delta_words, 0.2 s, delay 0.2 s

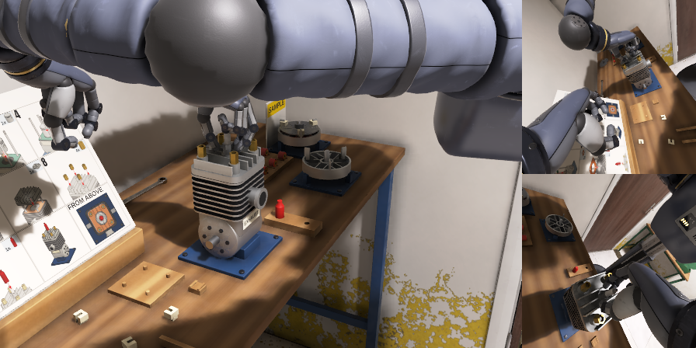R -64 363 911, 0 100 0, 99 0 15, 23, tips 15 28 124, 24 66 126, 6 66 125, -10 41 66, -21 40 59. L -249 287 718, 0 100 0, -23 0 -97, 12, tips 17 -28 106, 17 -67 108, 7 -43 74, -10 -40 66, -22 -39 59. Base. Camera 1380, -1 42 91, 100 1 0

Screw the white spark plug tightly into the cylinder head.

R right 0 tipaway 0 close 13t500507500i500494500m500490500r500500499l500500500 L right 0 open 1t500500500i500499499m500500500r500500500l500500500 B500500500
